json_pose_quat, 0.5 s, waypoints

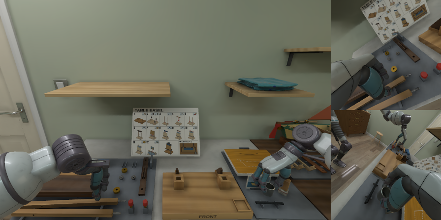R 731 -430 871, 0 0 -100, -1 100 0, 31, tips 21 30 153, 34 82 155, 9 81 154. L 694 256 885, -15 0 -99, -99 -4 15, 26, tips 21 -35 154, 30 -81 155, 6 -81 155. Base. Head 0 20. Camera 242 0 1389, 94 0 -34, 0 -100 0
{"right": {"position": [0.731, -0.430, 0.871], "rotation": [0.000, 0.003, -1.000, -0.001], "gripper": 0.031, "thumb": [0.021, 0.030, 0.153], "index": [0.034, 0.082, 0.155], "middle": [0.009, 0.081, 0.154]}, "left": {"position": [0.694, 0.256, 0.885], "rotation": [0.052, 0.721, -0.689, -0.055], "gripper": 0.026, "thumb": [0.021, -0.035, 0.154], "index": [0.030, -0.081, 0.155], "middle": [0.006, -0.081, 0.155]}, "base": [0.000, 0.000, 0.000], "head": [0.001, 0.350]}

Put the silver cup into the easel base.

{"right": {"position": [0.715, -0.395, 0.900], "rotation": [0.001, -0.132, -0.991, -0.003], "gripper": 0.016, "thumb": [0.024, 0.053, 0.147], "index": [0.032, 0.070, 0.152], "middle": [0.008, 0.072, 0.151]}, "head": [-0.002, 0.351]}
